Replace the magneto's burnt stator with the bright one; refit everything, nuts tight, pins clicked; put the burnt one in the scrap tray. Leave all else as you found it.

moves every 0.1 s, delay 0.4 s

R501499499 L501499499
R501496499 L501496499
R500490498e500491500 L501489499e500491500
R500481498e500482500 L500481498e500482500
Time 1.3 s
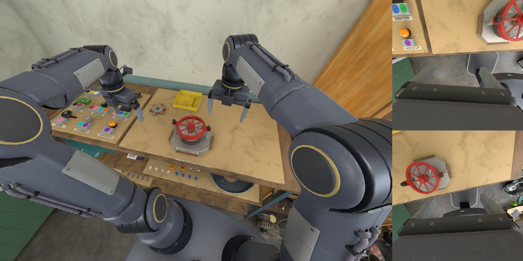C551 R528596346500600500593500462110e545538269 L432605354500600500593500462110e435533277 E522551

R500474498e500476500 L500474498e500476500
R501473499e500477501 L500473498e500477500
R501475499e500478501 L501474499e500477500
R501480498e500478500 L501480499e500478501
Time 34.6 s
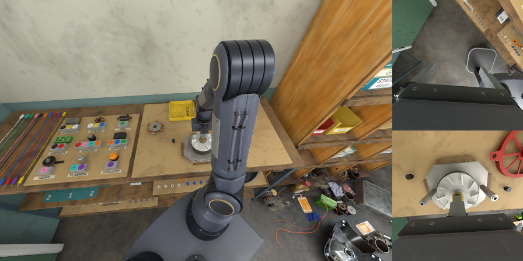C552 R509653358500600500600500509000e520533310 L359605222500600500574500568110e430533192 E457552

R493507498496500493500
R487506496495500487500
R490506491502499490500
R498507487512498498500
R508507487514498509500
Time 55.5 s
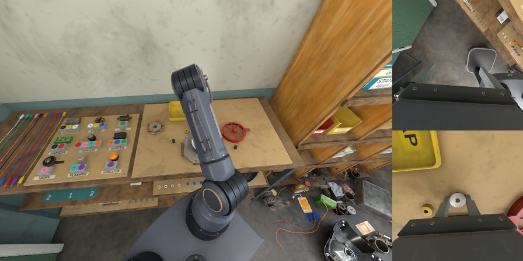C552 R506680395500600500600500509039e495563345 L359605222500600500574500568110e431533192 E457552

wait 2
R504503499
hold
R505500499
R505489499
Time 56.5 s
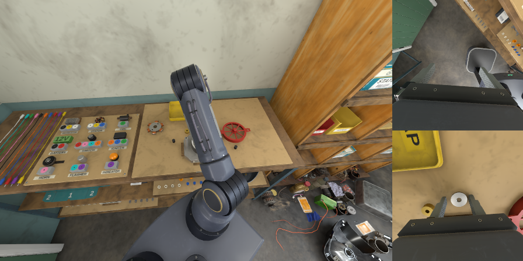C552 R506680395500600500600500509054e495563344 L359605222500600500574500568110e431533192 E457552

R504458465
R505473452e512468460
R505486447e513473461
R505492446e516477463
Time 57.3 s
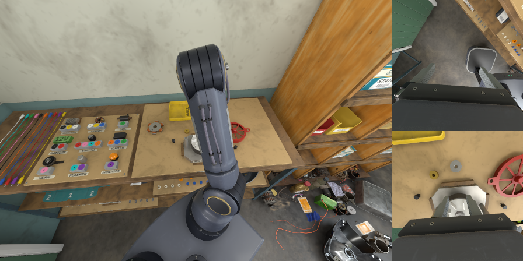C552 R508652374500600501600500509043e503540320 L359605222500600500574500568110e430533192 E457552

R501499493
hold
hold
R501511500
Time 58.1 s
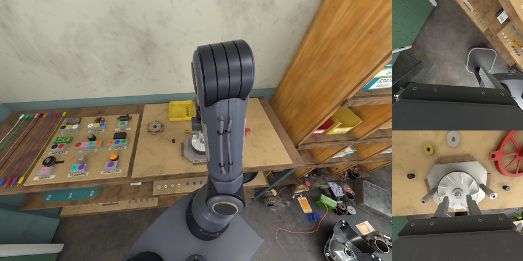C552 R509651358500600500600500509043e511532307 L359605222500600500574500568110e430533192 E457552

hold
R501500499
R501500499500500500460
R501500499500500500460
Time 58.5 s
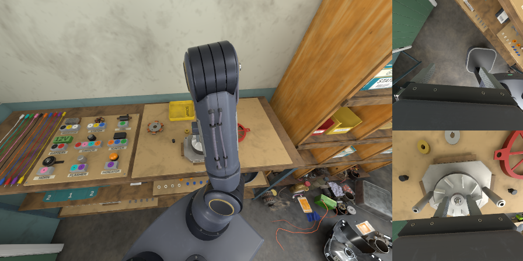C552 R509660358500600500600500509043e507536314 L359605222500600500574500568110e430533192 E457552

R501499500500500500460
R501499500500500501461
hold
R501499500500500500500
R501497500
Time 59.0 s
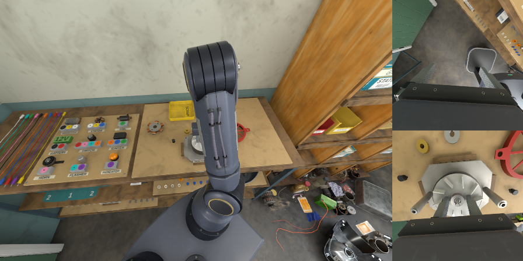C552 R509660358500600500600500509032e507536314 L359605222500600500574500568110e430533192 E457552

R501486500
R500471500
R500455500
R499446499e527485460
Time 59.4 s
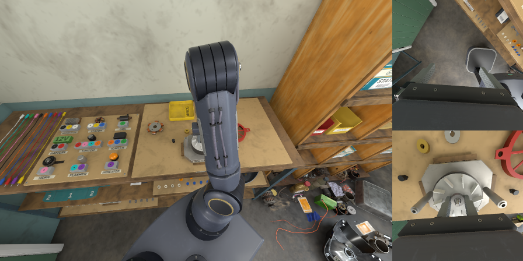C552 R509660358500600500600500509032e507536315 L359605222500600500574500568110e430533192 E457552

R495443498e525488460
R488447496e514492465
R472465493e496496475
R456480489
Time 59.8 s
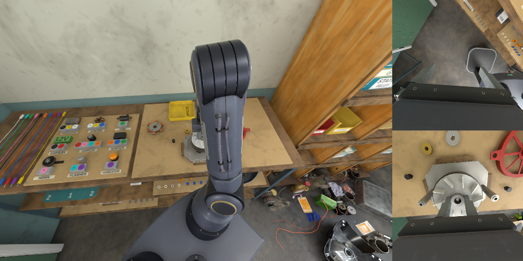C552 R509650358500600500600500509032e512532307 L359605222500600500574500568110e431533192 E457552

R446495486
R445503486
R446509486
R446510486
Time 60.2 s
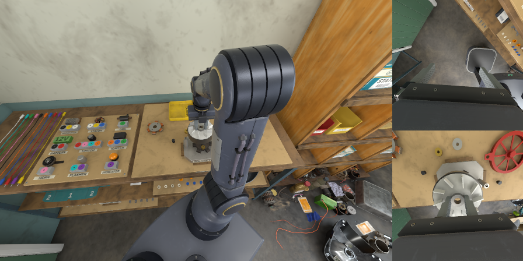C552 R504631357500600500600500509032e517529293 L359605222500600500574500568110e430533192 E457552

R447512487
R450516488
R459528490
R471540492
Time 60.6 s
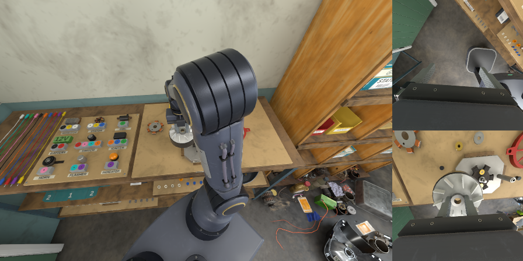C552 R482632351500600500600500509032e504530290 L359605222500600500574500568110e430533192 E457552

R486549496e463521516
R496550499
R501544500
R502535500
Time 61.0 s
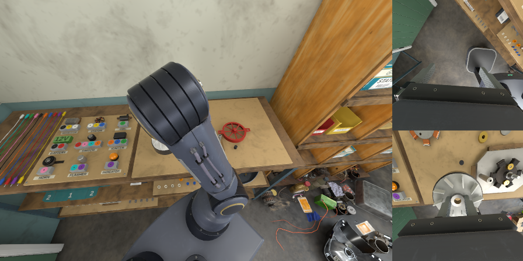C552 R460643346500600500600500509032e485537291 L359605222500600500574500568110e431533192 E457552

R502524500
R502515500
R501506500
hold
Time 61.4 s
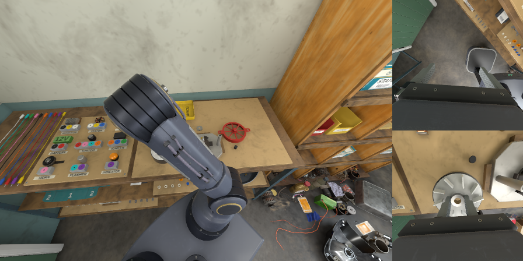C552 R458664345500600500600500509032e475545299 L359605222500600500574500568110e431533192 E457552

hold
R501501500500500500511
hold
hold
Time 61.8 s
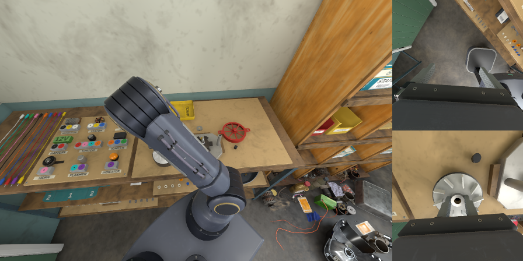C552 R458670345500600500600500509032e473548302 L359605222500600500574500568110e431533192 E457552

hold
hold
R502500499
R502493499
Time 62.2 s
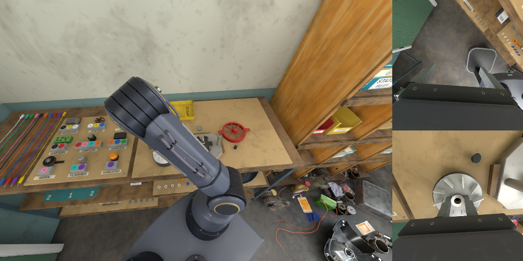C552 R458670346500600500600500509042e472548303 L359605222500600500574500568110e431533192 E457552

R502482499
R504468500500501500500
R508458501500503500500
R519457502500505500482
R533465504500507500500e529481486
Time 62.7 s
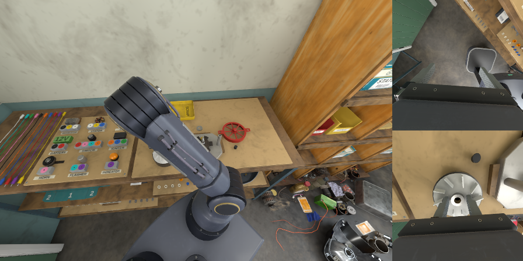C552 R458669345500600500600500509043e473547302 L359605222500600500574500568110e431533192 E457552

R546478505500509500500e529485493
R553489505500509500500e528488500
R555495505500509500500
R556497506500509499500
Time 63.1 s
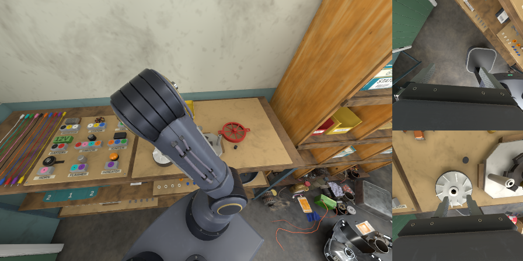C552 R465651346500600500600500503043e485538294 L359605222500600500574500568110e431533192 E457552

R555498506500509499500
R555498506500509499500
R550504505500509500500
R543514504500509500500
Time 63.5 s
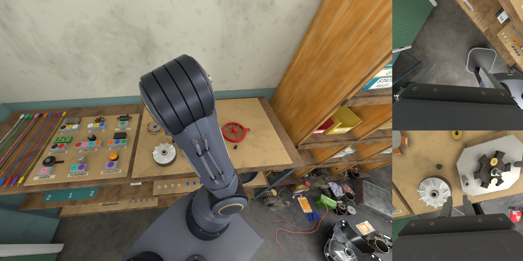C552 R483648348499600500600501492025e494534294 L359605222500600500574500568110e430533192 E457552

R530522502500508499500
R515525501500507499500
R505520500
R501509500501502500500
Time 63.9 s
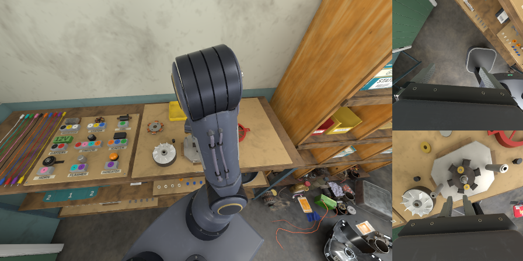C552 R504649350499600500598501479025e504531298 L359605222500600500574500568110e430533192 E457552

R501502499
hold
hold
R500509499
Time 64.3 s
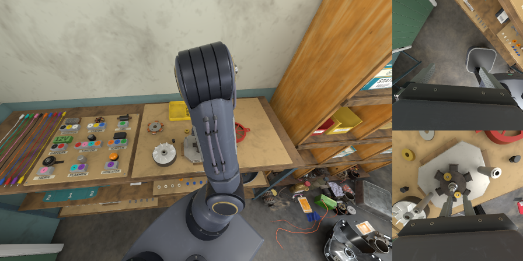C552 R510658351500600499596500471025e504534307 L359605222500600500574500568110e430533192 E457552

R500517498
R501519498
R501515499
R501508500
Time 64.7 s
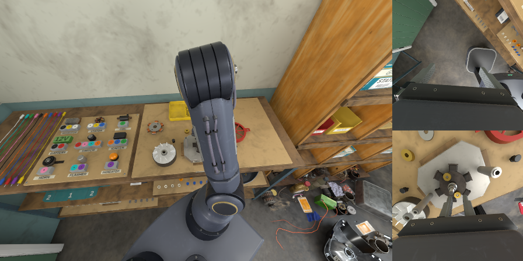C552 R510658351500600500596500470025e504534308 L359605222500600500574500568110e430533192 E457552

hold
hold
R500499499500500500475
hold
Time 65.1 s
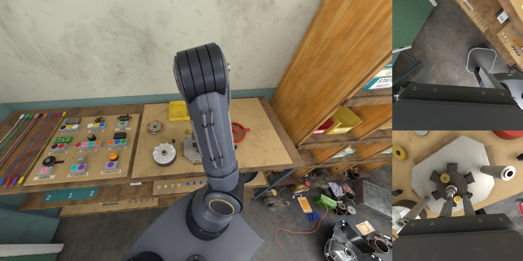C552 R510666350500600500596500470025e503537315 L359605222500600500574500568110e430533192 E457552

hold
hold
hold
hold
hold
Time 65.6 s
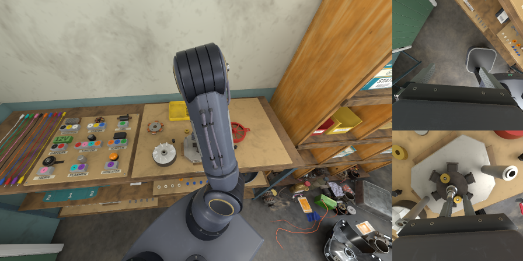C552 R510666350500600500596500470025e502537315 L359605222500600500574500568110e430533192 E457552

hold
R501500500500479500500
R501500500500459500500
R502500500500448501500
R502500500500448501500
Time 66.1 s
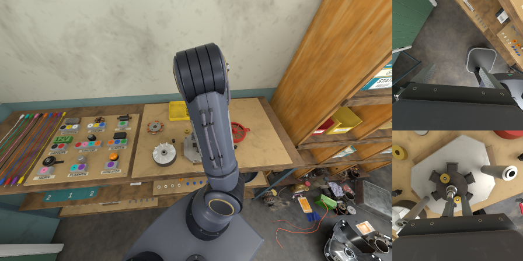C552 R510666350500600500596500470017e502537315 L359605222500600500574500568110e430533192 E457552

R502500500500447501500
R502499500500452500500e516499503
R501499500500469500500
hold
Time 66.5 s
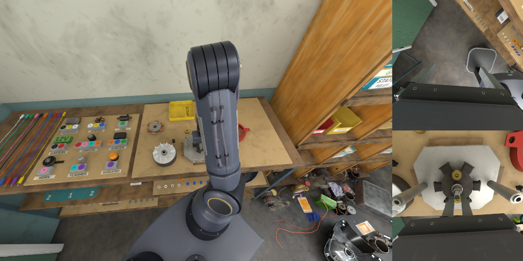C552 R510666350500600500594500534017e511536317 L359605222500600500574500568110e430533192 E457552

hold
hold
R501499500500500500510
R501499500500500500508
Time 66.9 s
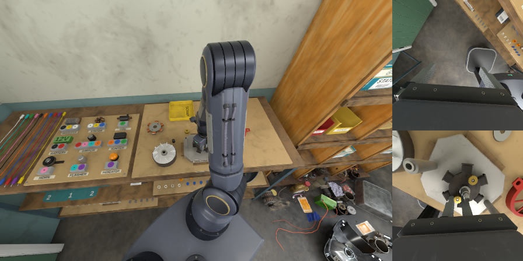C552 R510666350500600500569500572017e515536317 L359605222500600500574500568110e430533192 E457552

hold
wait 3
R501496499
R501490499
R500488500500510500500
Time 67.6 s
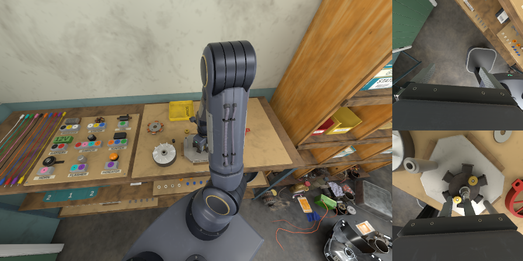C552 R510666351500600500569500572025e516536317 L359605222500600500574500568110e430533192 E457552

R499492500500529500500
R499498501500544500475
R500500500500551500500e478502496
R501500500500541500500
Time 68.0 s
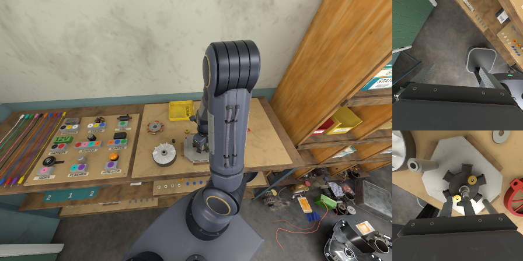C552 R510663351500600500570500572025e517535316 L359605222500600500574500568110e430533192 E457552

R501499499500521500500
hold
hold
R501503499
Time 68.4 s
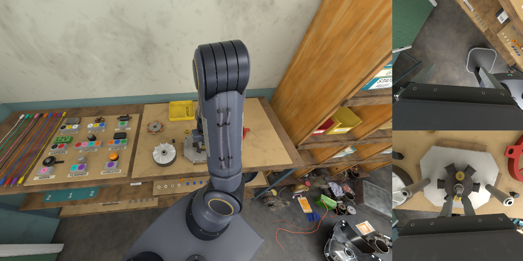C552 R510662351500600500598500520025e512535313 L359605222500600500574500568110e430533192 E457552

R501509499
R501510499
hold
R501501499500500500510
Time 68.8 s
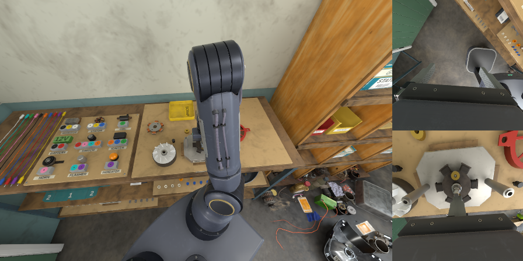C552 R510662351500600500600500509000e509535313 L359605222500600500574500568110e430533192 E457552

R501500499500500500505
hold
hold
hold
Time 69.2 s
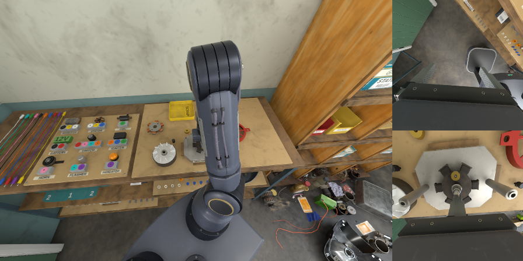C552 R510663351500600500600500509000e509536314 L359605222500600500574500568110e430533192 E457552

hold
R500501500
R499502500
R499503500
R499505500
R499505500500500501500
hold
